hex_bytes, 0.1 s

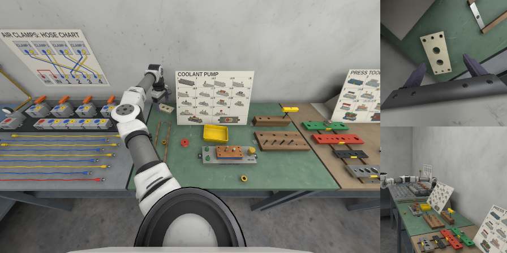R -179 529 654, 0 100 0, -44 0 -90, 91. Base. Head 0 49. Camera 576, 0 75 66, 100 0 0

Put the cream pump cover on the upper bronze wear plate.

8657F484D8088E08042B9800800800800800
